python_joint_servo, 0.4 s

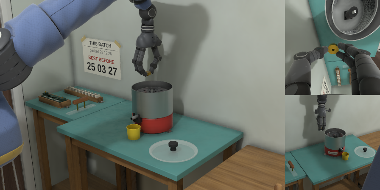R joints 123 22 -133 87 -58 31 -7, 890 -167 224, 2 5 -100, -94 35 0, 25, tips 0 -24 176, 15 24 178, -15 22 178. Torso joints 653. Camera -559 -1104 684, 79 53 -32, 55 -84 -3
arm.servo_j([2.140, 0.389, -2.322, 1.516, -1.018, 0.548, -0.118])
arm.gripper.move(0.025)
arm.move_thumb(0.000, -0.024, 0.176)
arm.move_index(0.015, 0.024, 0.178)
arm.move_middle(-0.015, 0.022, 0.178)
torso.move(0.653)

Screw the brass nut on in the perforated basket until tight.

arm.servo_j([2.250, 0.433, -2.463, 1.627, -0.909, 0.650, -0.794])
arm.gripper.move(0.010)
arm.move_thumb(0.000, -0.013, 0.172)
arm.move_index(0.015, 0.015, 0.175)
arm.move_middle(-0.015, 0.012, 0.175)
